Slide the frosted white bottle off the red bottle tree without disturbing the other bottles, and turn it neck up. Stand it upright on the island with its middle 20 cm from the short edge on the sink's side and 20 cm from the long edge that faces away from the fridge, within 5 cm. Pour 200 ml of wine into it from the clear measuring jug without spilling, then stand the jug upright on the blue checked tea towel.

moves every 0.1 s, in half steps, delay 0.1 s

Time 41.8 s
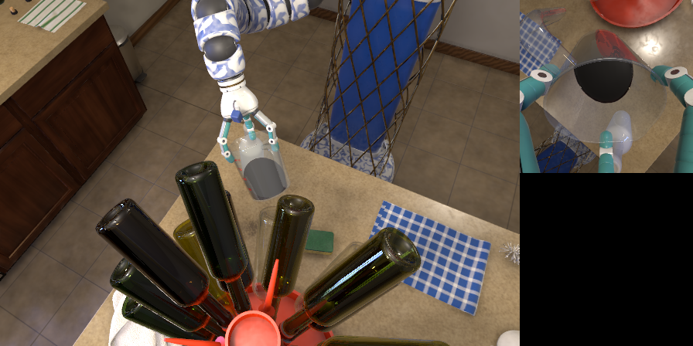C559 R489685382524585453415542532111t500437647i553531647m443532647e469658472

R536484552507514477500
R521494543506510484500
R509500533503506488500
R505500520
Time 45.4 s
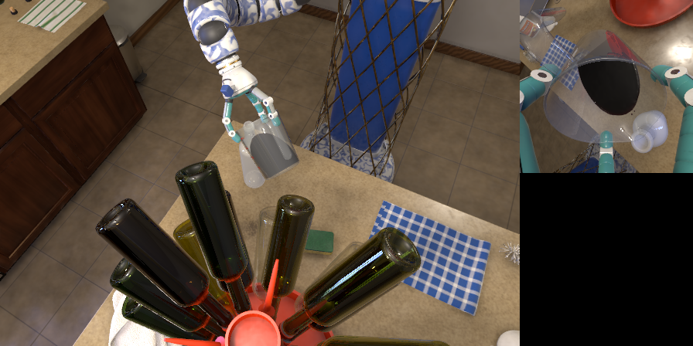C559 R491686397541569441432567531111t500437647i553531647m443533647e460670495

hold
Rt501532497m540478495
R503496501497500499500t501532497
R504496503496500497500t501532497
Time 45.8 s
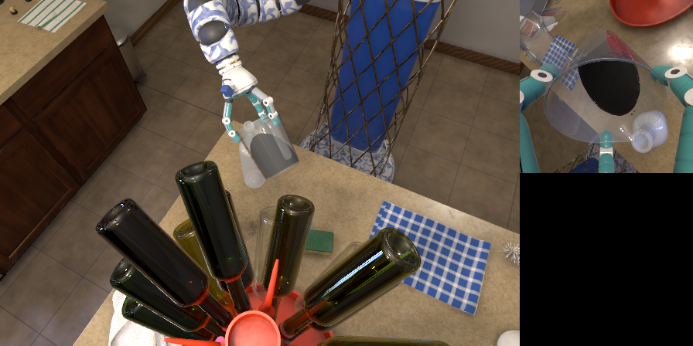C559 R491686397541569441432567531111t500437647i553531647m443533647e460670495

R504496503496500495500t501532497
R503496505493500494500t501532497
R500494504493500494500t501532497
R500494504491500495500t501532497
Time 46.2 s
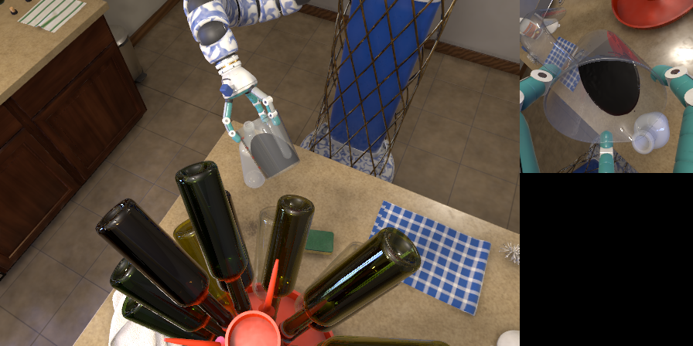C559 R491685397542567439434568530111t500437647i553531647m443533647e460671496

R502494504t501532497
R502494504494500496500t501532497
Rt501532497
R502494504494500496500t501532497
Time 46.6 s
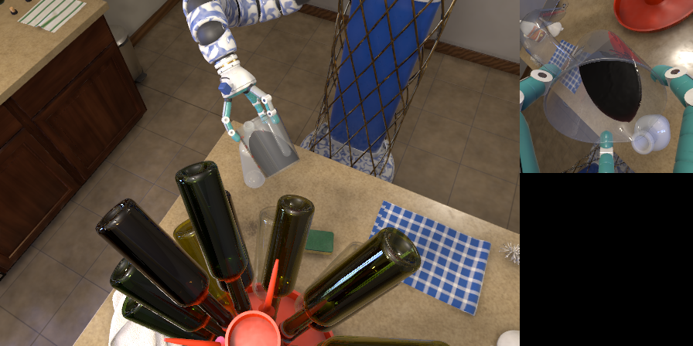C559 R491685397543565437435570528111t500437647i553531647m443533647e459673498

Rt501532497
Rt501532497
Rt501532497
Rt501532497
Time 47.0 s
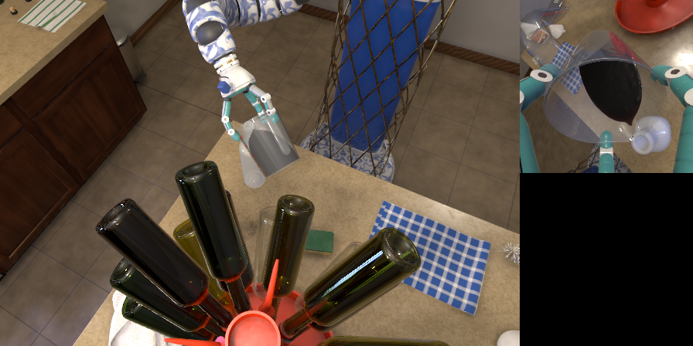C559 R490685397544564436435571527111t500437647i553531647m443533647e459674499

R504496503496500497500t501532497m539478496
Rt501532497
Rt501532497
Rt501532497
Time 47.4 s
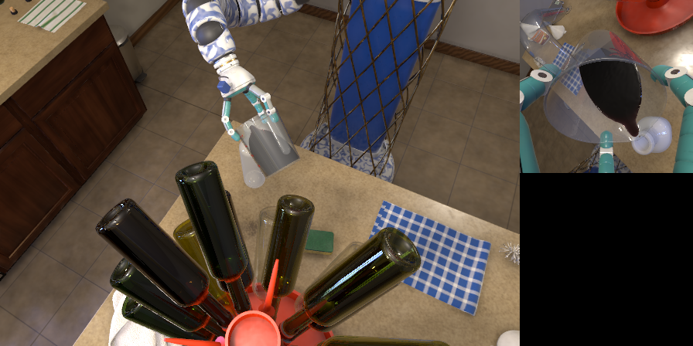C559 R490685398544563436436572526111t500437647i553531647m443533647e459675499

R503494501497500499500t501532497
Rt501532497
R504494503496500497500t501532497
R504496503t501532497
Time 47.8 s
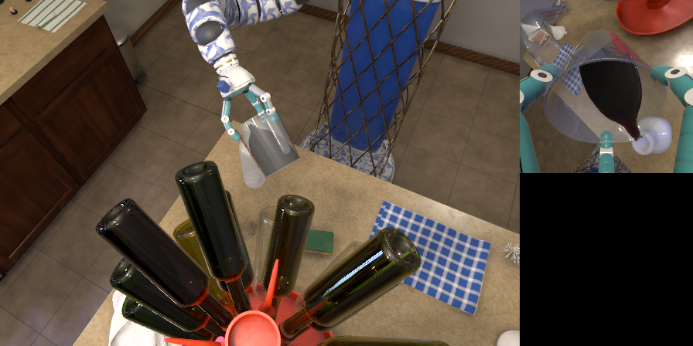C559 R490685398544562436436572526111t500437647i553531647m443533647e459675499

R504496503496500497500t501532497
Rt501532497
Rt501532497
R502496504497500499500t501532497
